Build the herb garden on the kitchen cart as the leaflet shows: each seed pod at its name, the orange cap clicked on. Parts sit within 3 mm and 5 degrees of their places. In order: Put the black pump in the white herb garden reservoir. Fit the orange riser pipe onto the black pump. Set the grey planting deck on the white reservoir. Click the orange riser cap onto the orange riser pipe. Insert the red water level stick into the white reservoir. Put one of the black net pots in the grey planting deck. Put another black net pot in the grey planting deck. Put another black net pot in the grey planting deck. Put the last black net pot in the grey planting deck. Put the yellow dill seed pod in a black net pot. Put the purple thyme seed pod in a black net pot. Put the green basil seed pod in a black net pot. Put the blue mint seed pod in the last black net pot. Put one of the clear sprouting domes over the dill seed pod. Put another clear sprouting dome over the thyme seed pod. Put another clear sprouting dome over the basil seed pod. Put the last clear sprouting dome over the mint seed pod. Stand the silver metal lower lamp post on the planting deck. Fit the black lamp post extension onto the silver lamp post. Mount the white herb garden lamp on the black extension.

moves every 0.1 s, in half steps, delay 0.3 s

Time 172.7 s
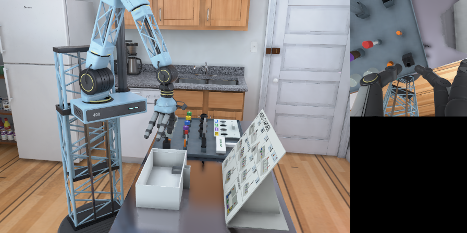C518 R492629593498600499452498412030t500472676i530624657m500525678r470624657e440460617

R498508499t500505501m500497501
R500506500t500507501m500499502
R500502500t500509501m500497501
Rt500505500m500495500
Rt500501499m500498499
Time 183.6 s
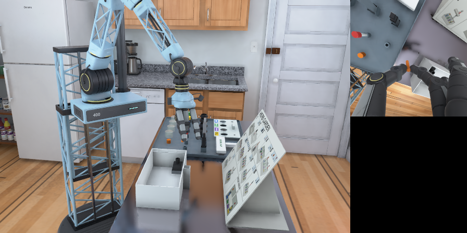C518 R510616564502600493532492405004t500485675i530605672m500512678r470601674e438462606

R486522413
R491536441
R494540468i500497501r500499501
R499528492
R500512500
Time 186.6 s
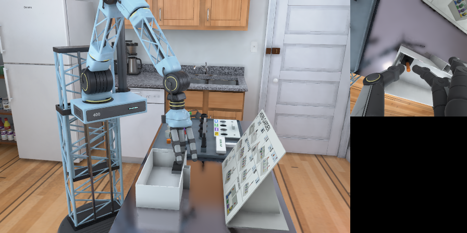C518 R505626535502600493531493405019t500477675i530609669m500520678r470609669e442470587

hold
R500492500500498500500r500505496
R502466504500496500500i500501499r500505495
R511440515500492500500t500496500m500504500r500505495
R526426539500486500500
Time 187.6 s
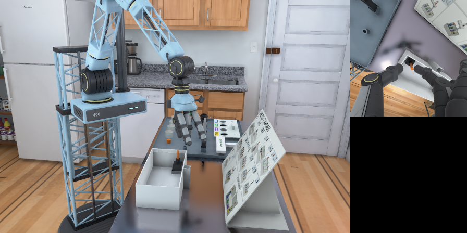C518 R511611544503600493542493410027t500474675i530624657m500524678r470620661e437465595

R562482595502478501500
R562486595502478501500
R564490596502476501500
R564496596504476501500
R562500598504478501500
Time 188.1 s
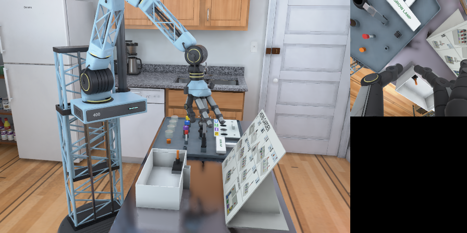C518 R527603568503600495560494420027t500473675i530624657m500524678r470620661e440462604

R564502596502478501500
R562504595500476500500e541516505
R562508595502476501500
R560510594503476500500
R561514596503478500500
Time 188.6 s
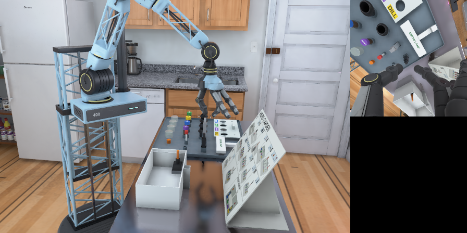C518 R544603593502600497575496434027t500473675i530624657m500524678r470620661e449465608

R562518598502478501500
R561522596502476501500
R560526594502476501500
R559528592500476500500
R559534592501478498500
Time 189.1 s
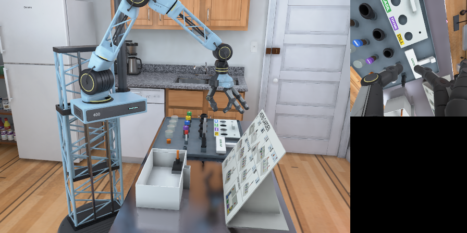C518 R561606618501600498588498452027t500473675i530624657m500524678r470620661e462471610

R557540591503478500500
R555548587502476501500
R551558582500476500500e570560519
R546570573500478500500
R536574556501480498500
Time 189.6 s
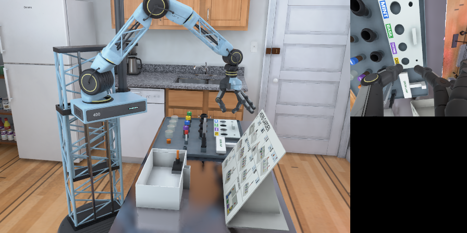C518 R576615642500600500596500471027t500473675i530624657m500524678r470620661e480482616

R521568533501486498500
R509550514501492498500
R503524502
hold
R498500499
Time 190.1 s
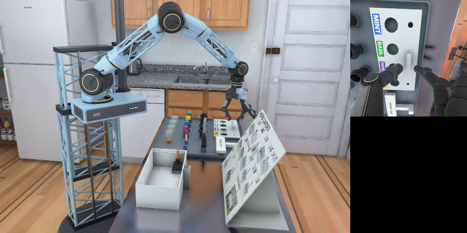C518 R585633657498600500599502488027t500473675i530624657m500524678r470620661e497497621

hold
R498504499t500502500m500498500
R498510499m500496499r500504496
R498518499t500499500m500500501r500505496
R498524499t500499500m500500501
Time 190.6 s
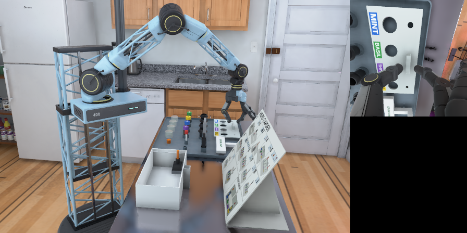C518 R586635657499600500599501489027t500473675i530624657m500524678r470620661e498499621

R500522500t500505499i500497502m500492498r500503497
R500516500t500500501i500501500m500499500r500503497
R500510500t500503501m500498500r500503497
R498508499t500503501m500497501
Rt500505500
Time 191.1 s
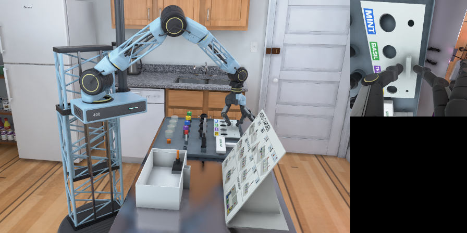C518 R585639657499600500599501489021t500475675i530623658m500519677r470621660e500501621

R500502500t500505500m500495500
Rt500505500m500495500
Rt500505500m500495500
Rt500503499m500496499
Rt500512495i500496504m500483492r500501499
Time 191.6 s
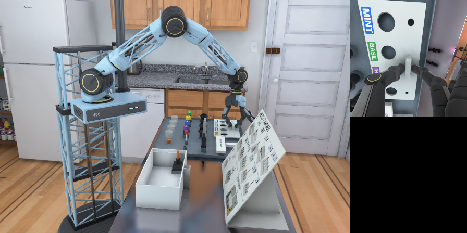C518 R585641656499600500599501489013t500480676i530624657m500516678r470621660e500502621

Rt500520490i500493506m500470483r500497502
R498490499t500524488m500465479r500493505
R498464499i500492506m500466480r500493505
R495434496t500524489i500492506m500465481r500496503
R489408487i500492506r500499501
R482396474i500492505
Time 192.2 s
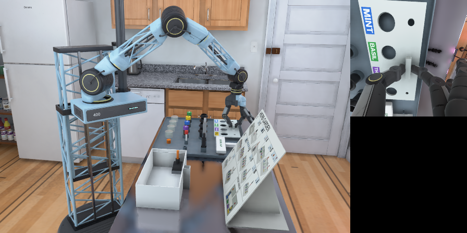C518 R585640656499600500599501489007t500482675i530618663m500513677r470612667e500502621

R477398461i500492505r500501499
R470406446i500492505m500465480e440450466
R462416433i500492505e438452462
R456428421i500493504r500497502
R451440417i500496502r500495503
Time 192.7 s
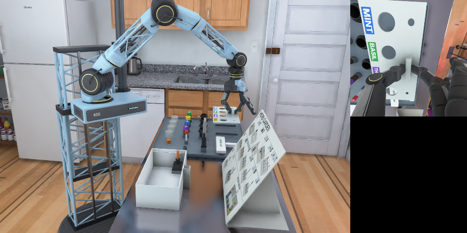C518 R582617650500600500599500489007t500482675i530606670m500513677r470608670e489489619

R450450412
R448458408i500498501r500498501
R448466405r500498501
R445474406
R445480403
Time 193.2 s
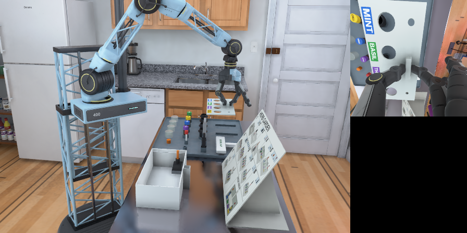C518 R570600630500600500599500489007t500482675i530599675m500513677r470604673e471477610

R446484401i500499500r500498501
R444488400
R446494401
R446496401i500498501r500498501e457490471
R446498401
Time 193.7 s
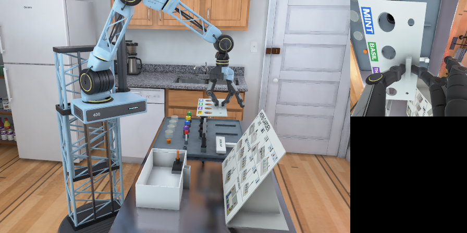C518 R556595605500600500599500489007t500482675i530597676m500513677r470602674e456469604

R444502400
R446506401
R446508401
R447510399
R446512401
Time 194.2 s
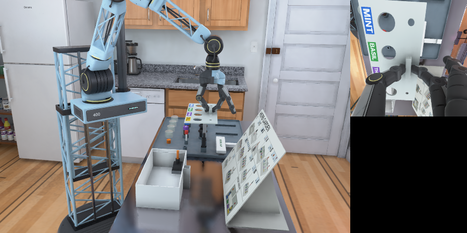C518 R541595579500600501599501489007t500482675i530595677m500513677r470600674e444466597

R446514401
R446518401
R448520402
R446522404
R446524404
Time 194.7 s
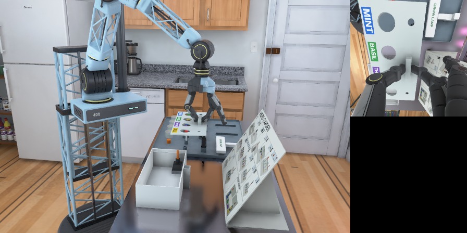C518 R527598554499600501599501489007t500482675i530595677m500513677r470600674e437467590

R446526404e478520452
R448528405
R450534406
R452538410
R456540421
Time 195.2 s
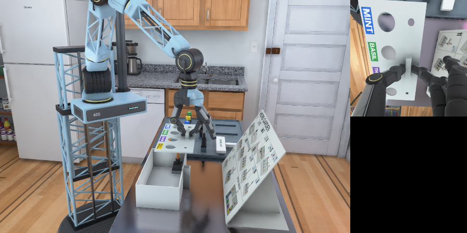C518 R513605529499600501599501489007t500482675i530595677m500513677r470600674e432471579

R466540441
R480532466
R492518487
hold
hold
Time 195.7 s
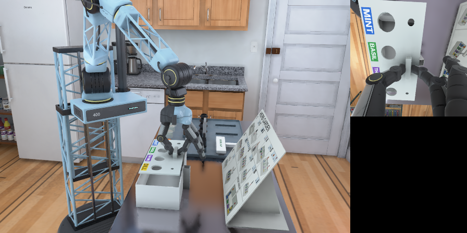C518 R502615509499600501599501489007t500482675i530595677m500513677r470600674e428478567

hold
R500500500
R500504500
R499508502499502502500
R499510502
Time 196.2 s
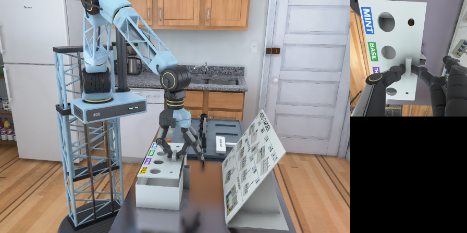C518 R502617508499600501599501489007t500482675i530595677m500513677r470600674e428479565

R500508500
R500508500
R500508500
R502508501
R502508501
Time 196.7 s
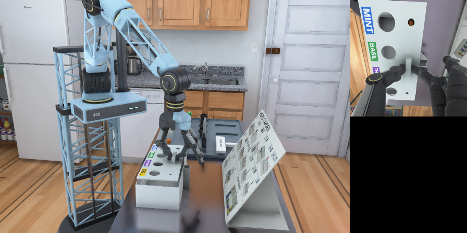C518 R501619508499600500599501488007t500482675i530595677m500513677r470600674e429480565

R500510500
R500510500
R500508500
R500508500
R497508500
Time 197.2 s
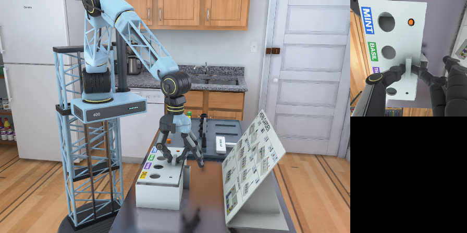C518 R502622508499600500599501488007t500482675i530595677m500513677r470600674e430481564

R497510500
R500510500
R500510500t500514494m500478490r500499500
R500510500t500502499m500496499r500499500
R498508499t500499500m500501500r500501500
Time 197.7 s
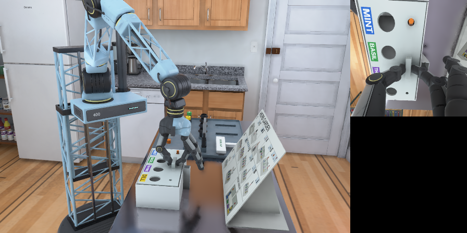C518 R502625508499600500599501488007t500482675i530595677m500513677r470600674e431482563

R500502500r500501500
Rt500500499
Rt500499500m500500499
Rt500497500m500503500
Rt500496500m500504500
Rm500503500
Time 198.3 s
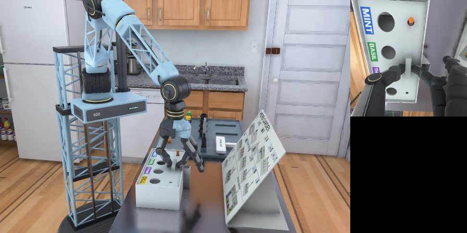C518 R502626508498600500599502488012t500480676i530595677m500515678r470600675e432483562

Rt500499500i500511494m500503500r500509494
R499496502t500501500i500517491r500517489
R498476506500504500500t500501500i500523486r500518487
R498454516500508500500t500498500m500503500r500514490
R497448545500520500500t500494500i500511492m500506500r500510492
R494456572501532498500t500492500i500507494m500508500
